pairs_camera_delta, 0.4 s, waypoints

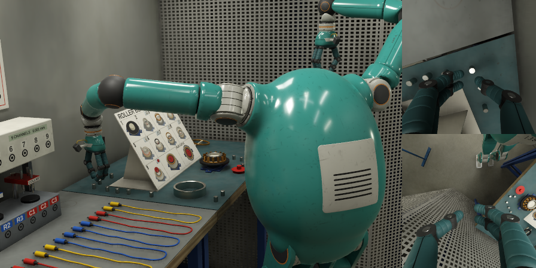R 470 -238 1819, 4 97 25, -95 11 -28, 19, tips 0 -19 145, 12 17 146, -12 17 146. L -366 145 1695, 3 97 23, -75 -14 65, 19, tips 0 19 145, 12 -17 147, -12 -18 147. Base. Camera 577, -3 -97 -24

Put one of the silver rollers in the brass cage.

R: position x=+0 y=+1 z=+1 rotation rx=-0.5 ry=-0.6 rz=-0.2 grip=+1 thumb thumb_x=+0 thumb_y=+0 thumb_z=+0 index index_x=+0 index_y=+0 index_z=+1 middle middle_x=+0 middle_y=+0 middle_z=+1 | L: position x=-13 y=+4 z=-2 rotation rx=+0.2 ry=+0.3 rz=+0.4 grip=-1 thumb thumb_x=+0 thumb_y=-1 thumb_z=+0 index index_x=+0 index_y=-1 index_z=+0 middle middle_x=+0 middle_y=+0 middle_z=+0 | base forward=+0 left=+0 turn_left=+0.0
